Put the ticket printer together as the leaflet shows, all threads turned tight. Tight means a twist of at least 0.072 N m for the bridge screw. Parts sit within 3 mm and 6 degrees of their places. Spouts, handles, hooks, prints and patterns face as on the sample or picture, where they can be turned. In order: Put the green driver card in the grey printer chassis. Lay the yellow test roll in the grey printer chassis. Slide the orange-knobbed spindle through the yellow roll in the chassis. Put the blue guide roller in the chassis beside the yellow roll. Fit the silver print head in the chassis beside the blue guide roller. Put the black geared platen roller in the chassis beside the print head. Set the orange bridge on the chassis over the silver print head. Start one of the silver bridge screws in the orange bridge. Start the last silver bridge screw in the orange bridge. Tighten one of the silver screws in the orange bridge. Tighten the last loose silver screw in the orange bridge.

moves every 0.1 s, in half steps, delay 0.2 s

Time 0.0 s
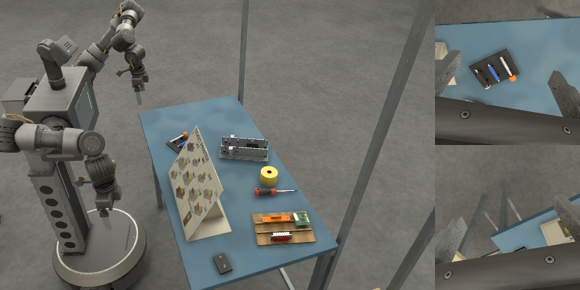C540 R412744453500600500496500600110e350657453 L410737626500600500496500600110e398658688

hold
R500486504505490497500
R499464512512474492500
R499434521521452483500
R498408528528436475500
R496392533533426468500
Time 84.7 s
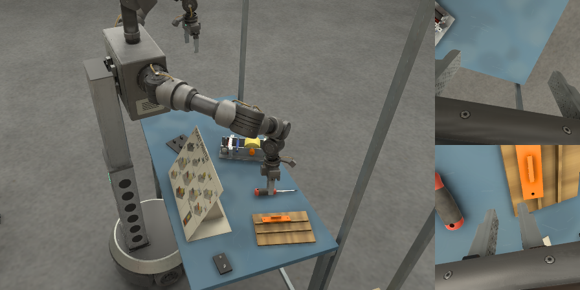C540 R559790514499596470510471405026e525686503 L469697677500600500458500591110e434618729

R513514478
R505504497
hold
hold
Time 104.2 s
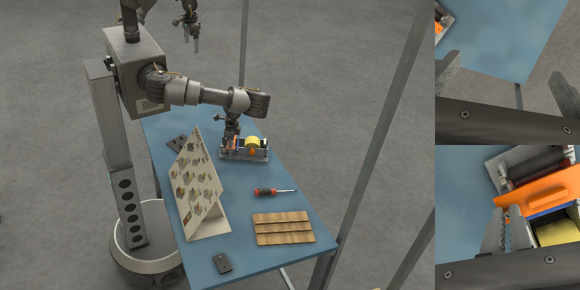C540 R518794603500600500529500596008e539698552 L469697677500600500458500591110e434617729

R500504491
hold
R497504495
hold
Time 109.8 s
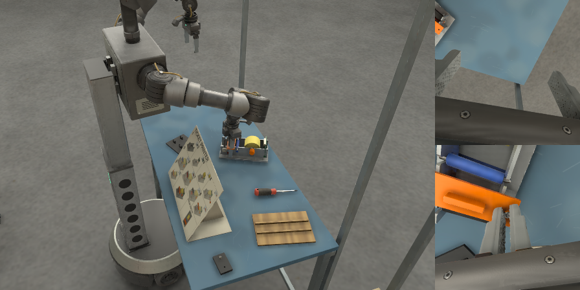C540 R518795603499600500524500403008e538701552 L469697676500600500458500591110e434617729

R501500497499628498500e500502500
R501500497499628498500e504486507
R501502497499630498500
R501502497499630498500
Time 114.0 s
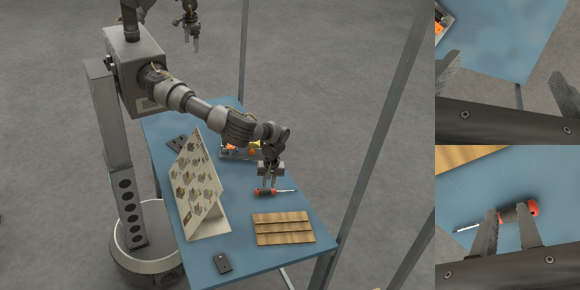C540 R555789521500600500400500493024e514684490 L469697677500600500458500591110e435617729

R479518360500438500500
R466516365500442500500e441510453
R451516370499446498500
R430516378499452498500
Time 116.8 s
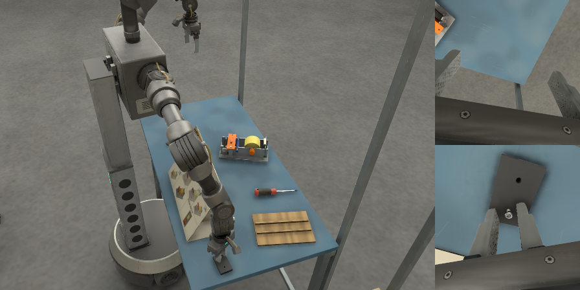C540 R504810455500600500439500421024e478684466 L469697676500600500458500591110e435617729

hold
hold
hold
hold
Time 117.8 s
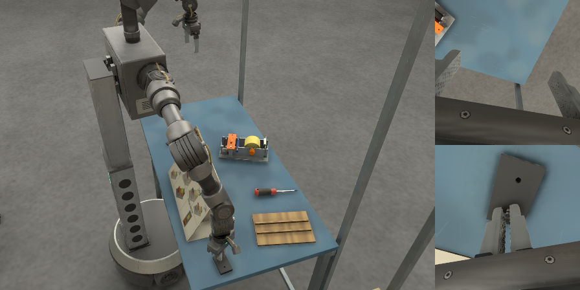C540 R504809455500600500439500421008e477684466 L469697676500600500458500591110e435617729

R553454561500478500500
R576462585500468500500
R585464598500462500500
R580468607501452502500
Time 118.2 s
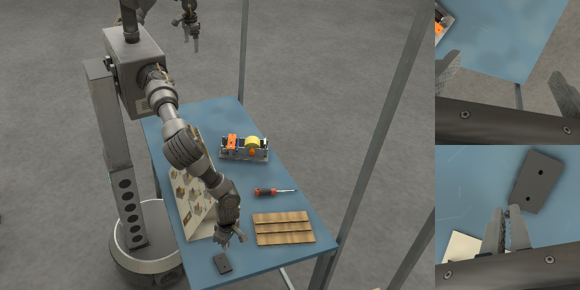C540 R513800464500600500450500414008e476680465 L469697676500600500458500591110e434617729

R569470615501442502500
R553474619500434500500
R540476621500428500500
R530480623500422500500
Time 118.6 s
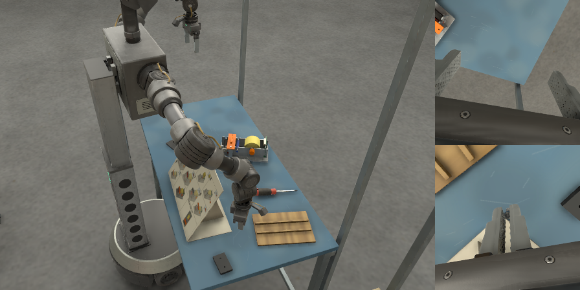C540 R527794485500600500484500401008e485683469 L469697676500600500458500591110e434617729

R524482624500418500500
R516486622500414500500
R512488622500414500500
R509488621501414502500e570514550
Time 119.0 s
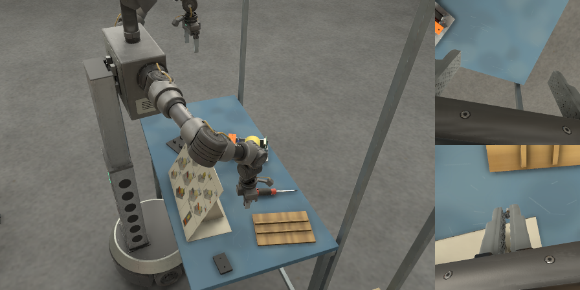C540 R532791509500600499536499407008e496686475 L469697676500600500458500591110e434617729

R509486621501414502500e574510559
R511486620500414500500e575508565
R511486620500414500500e574508572
R510488623500414500500e579504586
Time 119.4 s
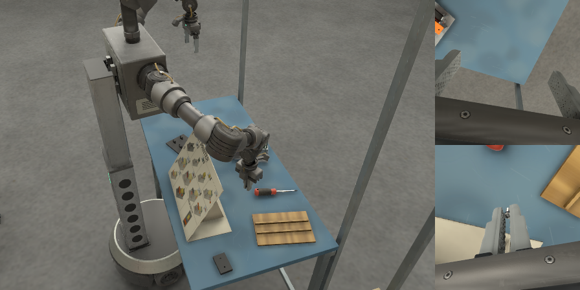C540 R534788532500600500581500441008e509689486 L469697676500600500458500591110e434617729

R511486620501414502500e576500594
R511488620501416502500e571498597
R511486620500414500500
R509486621502416499500
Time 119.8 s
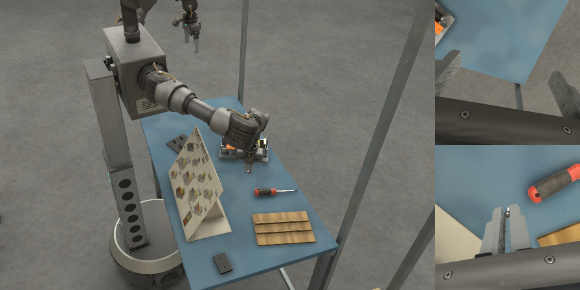C540 R536786555500600500600500495008e524689503 L469697676500600500458500591110e434617729

R507486622502414499500
R504488621500416500500
R502492624500418500500
R492496627500422500500e533496624
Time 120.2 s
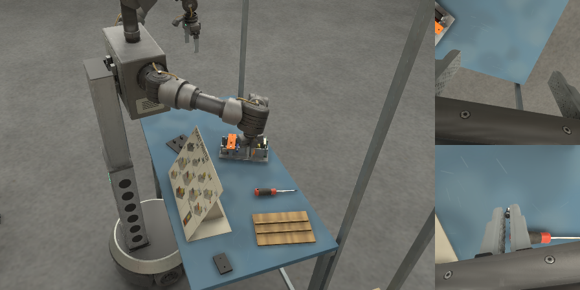C540 R538784578500600500587500549008e534689523 L469697676500600500458500591110e435617729

R479504629500426500500e525496631
R465512627500434500500e515506629
R452518627500444500500e505514631
R439526620502456499500
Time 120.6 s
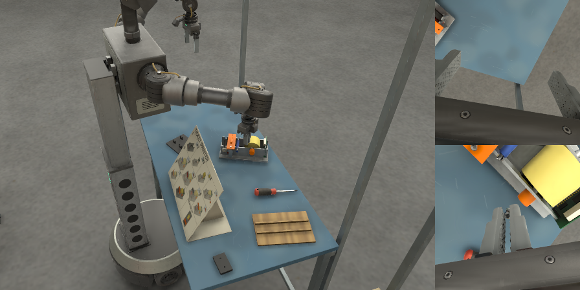C540 R535784602500600500553500585008e540689548 L469697677500600500458500591110e434617729

R434530609502468499500
R440528586500478500500
R455520563500486500500
R474512533
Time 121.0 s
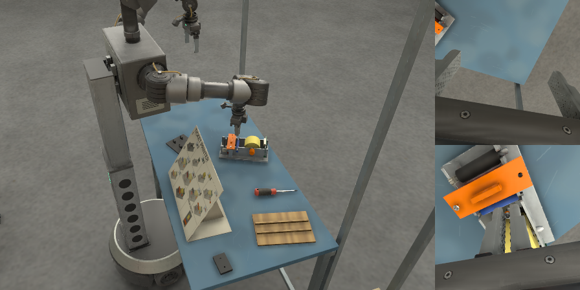C540 R524789623500600500531500595008e538694571 L469697677500600500458500591110e434617729

hold
hold
hold
hold
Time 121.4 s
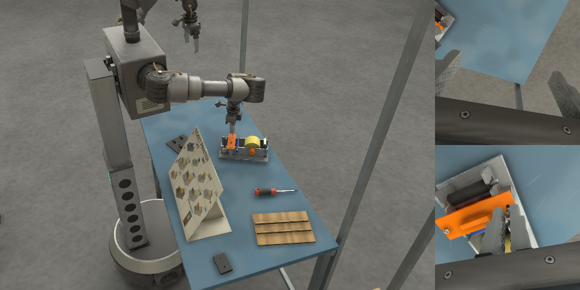C540 R520791628500600500528500596008e537696576 L469697677500600500458500591110e434617729

hold
hold
R500504500
R503508501
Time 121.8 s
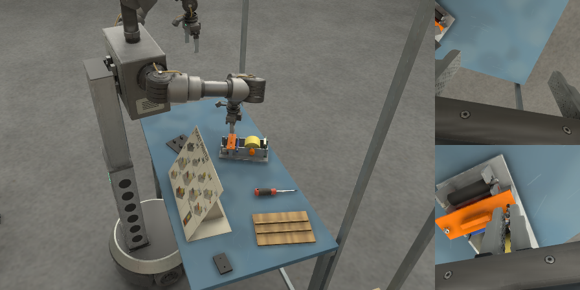C540 R520791628500600500528500596008e537696576 L469697677500600500458500591110e434617729

R501512502
R500512500
R500512500
R500512500
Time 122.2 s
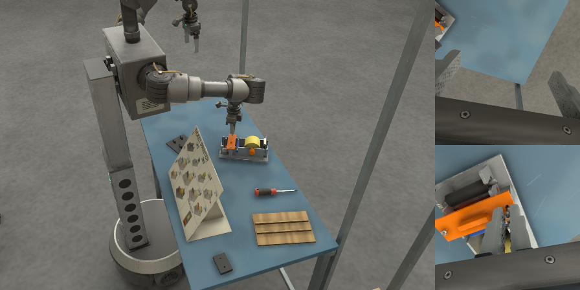C540 R521793628500600500528500596008e536697576 L469697676500600500458500591110e434617729

R500512500
R499512498
R500514500
R500500500
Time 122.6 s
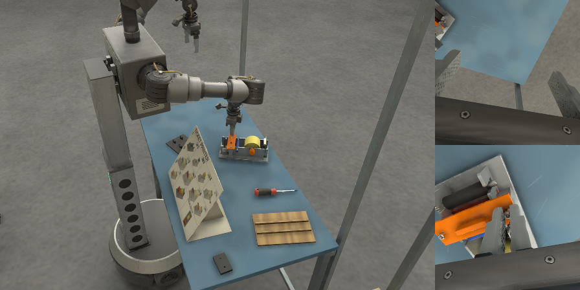C540 R521794628500600500528500596008e536698576 L469697677500600500458500591110e434617729

hold
hold
hold
hold
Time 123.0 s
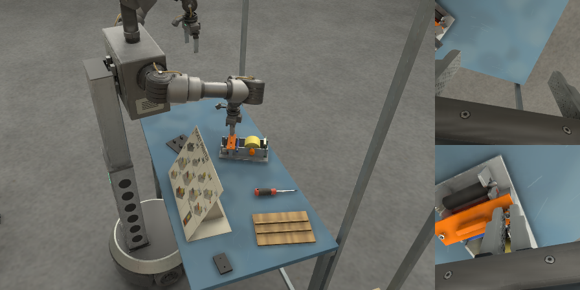C540 R521794628500600500528500596008e536698576 L469697677500600500458500591110e434617729

hold
hold
R500502500
R500504500
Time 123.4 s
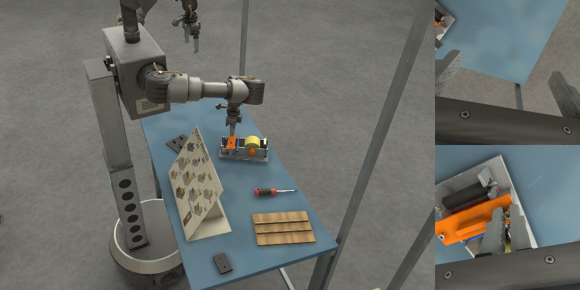C540 R521794628500600500528500596008e536698576 L469697677500600500458500591110e434617729

hold
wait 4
R499502498
R498502501
R499504503
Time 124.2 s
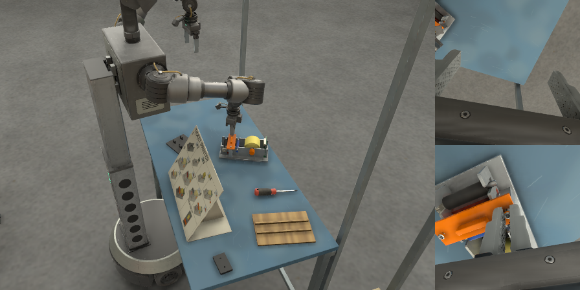C540 R521794628500600500528500596008e536698576 L469697677500600500458500591110e434617729

R501502502
R502502499
hold
R502504499
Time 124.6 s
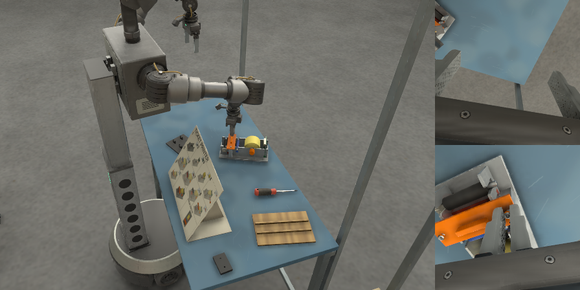C540 R521795628500600500528500596008e536698576 L469697676500600500458500591110e434617729

hold
R500504500
R502504499
R502506499
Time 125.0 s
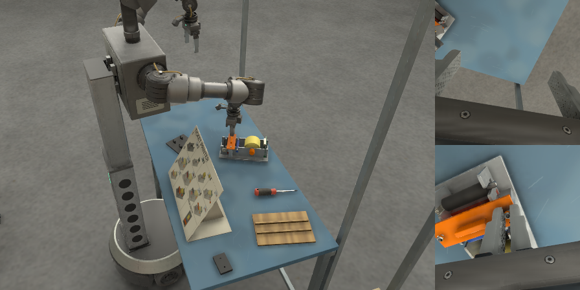C540 R521795628500600500528500596008e536699576 L469697677500600500458500591110e434617729

R502504499
R500506500
hold
hold
hold
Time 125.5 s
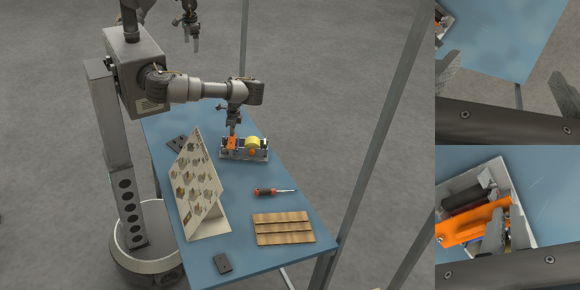C540 R520796628500600500528500596008e536699576 L469697676500600500458500591110e434617729

R500504500498500501500
hold
R500500500500500500500
hold
hold
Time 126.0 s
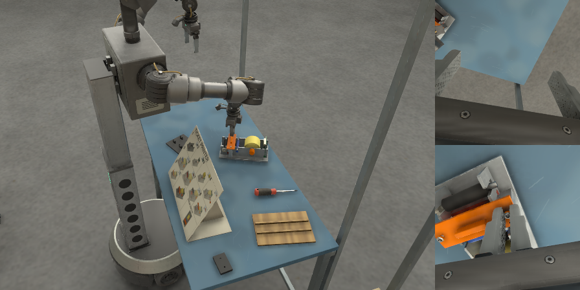C540 R520796628500600499528501596008e536699577 L469697676500600500458500591110e434617729

hold
hold
R500500500500536500500
R500500500500574500500
R500500500500606500500e499512494
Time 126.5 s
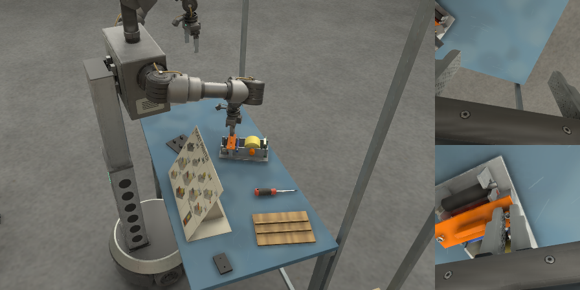C540 R520796628500600499534501594008e536699576 L469697677500600500458500591110e434617729

R500500500500618500500e500500500
R500500500499626498500
R499500498499630498500e499500503
R499500498499630498500
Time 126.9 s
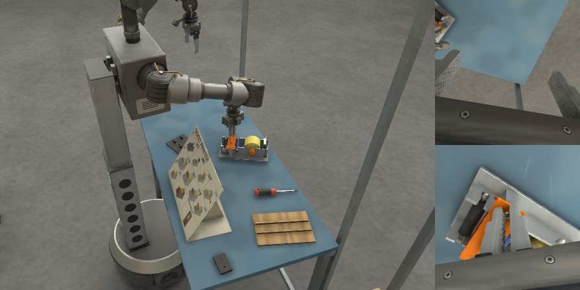C540 R521796628500600500589501546008e536701576 L469697677500600500458500591110e434617729

R499500498500630500500e500500500
R499500498500630500500e500500500
R497500499499630498500e500500500
R497500499499630498500e500496504
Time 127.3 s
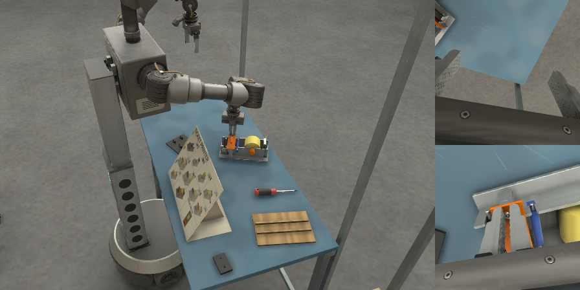C540 R521796628500600500593500463008e536701575 L469697677500600500458500591110e434617729

R497500499500630500500
R496500500500630500500e500494504
R496500500500630500500
R496502500500628500500e500496504
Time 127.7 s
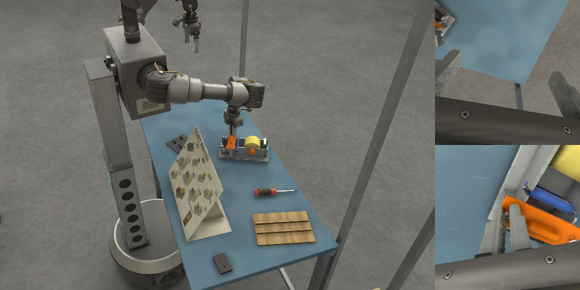C540 R521796628500600500533500406008e536701575 L469697677500600500458500591110e434617729

R496502500500628500500e499502503
R496502500500630500500e499502503
R496502502500630500500e499500503
R496502502500630500500
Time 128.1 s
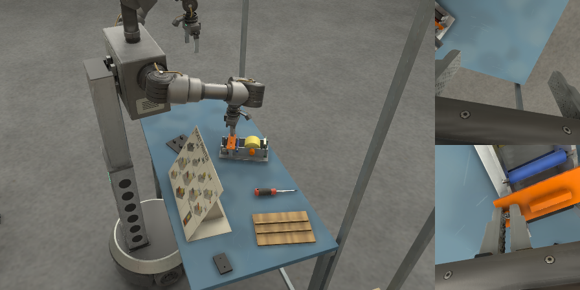C540 R521796627500600500451500413008e536701575 L469697676500600500458500591110e435617729

R496502502500630500500e500498504
R497502504500630500500e499502503
R497502504500630500500e499502503
R497502504500628500500e499500503
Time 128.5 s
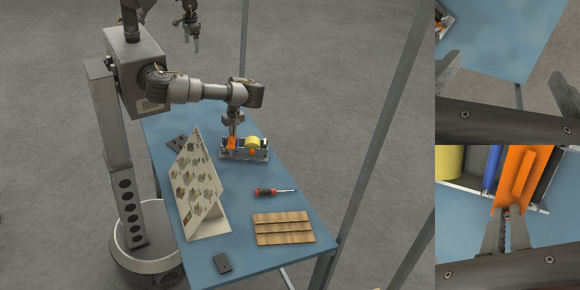C540 R521796627500600499402500480008e536701576 L469697676500600500458500591110e434617729

R497502504500628500500
R499502503500618500500
R499502503502600499500
R499502503502564499500
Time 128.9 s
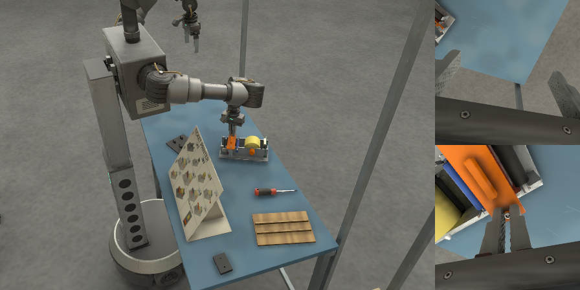C540 R521796627500600499419500559008e535702575 L469697676500600500458500591110e434617729

Re500500500
R499502503500506500500
hold
hold
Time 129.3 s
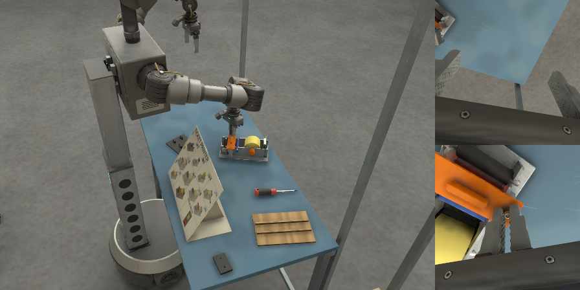C540 R520796627500600499439500579008e535703575 L469697676500600500458500591110e434617729

R500500500500500500500
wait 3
R501500502500500500510
R501500502500500500509
hold
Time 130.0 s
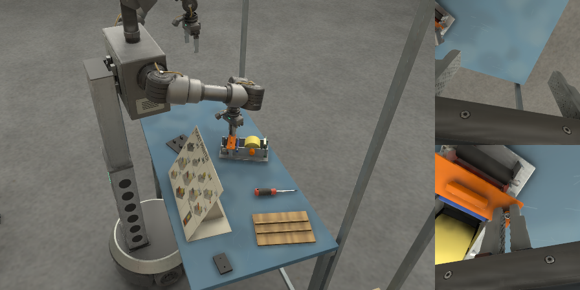C540 R520796627500600499439500579008e535703575 L469697677500600500458500591110e434617729

R500500500
R500500500500484500500
R500498500500452500500
R500496500500416500500
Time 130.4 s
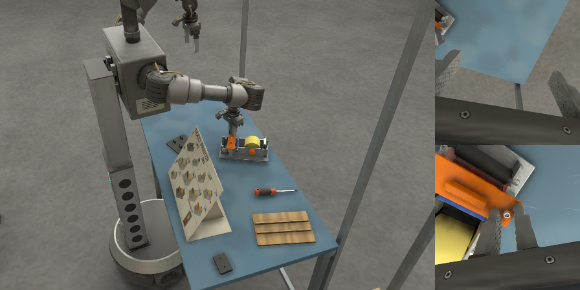C540 R521796628500600499437500578017e535703575 L469697677500600500458500591110e434617729

R498498501500388500500
R498500501501374502500e504472512
R500500500501368502500
R500498500500368500500
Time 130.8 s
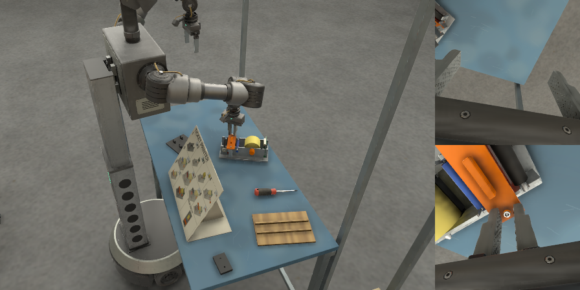C540 R520796628500600499403500523017e536700576 L469697677500600500458500591110e434617729

R500498500500366500500e502470513
R500498500500366500500
R502498499500366500500
R499500498500368500500e500472513
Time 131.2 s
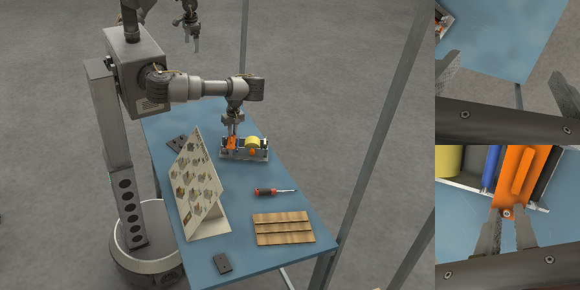C540 R521795628500600499420500440017e536694579 L469697677500600500458500591110e434617729

R500500500501368502500
R500500500501368502500e497466521
R500498500500368500500e498484510
R500498500500366500500
